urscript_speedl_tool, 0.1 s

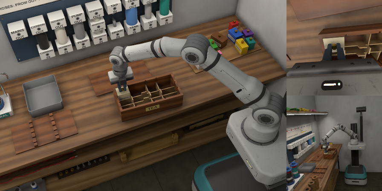R -144 1356 1127, 0 100 0, 95 0 30, 14. Base. Camera 1463, -2 78 62, 100 3 0

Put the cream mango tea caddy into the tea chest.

speedl(in_tool([0.001, -0.001, 0.069, 0.00, 0.00, 0.00]), a=5)
rq_move(240)
set_base([0.000, 0.000, 0.00])
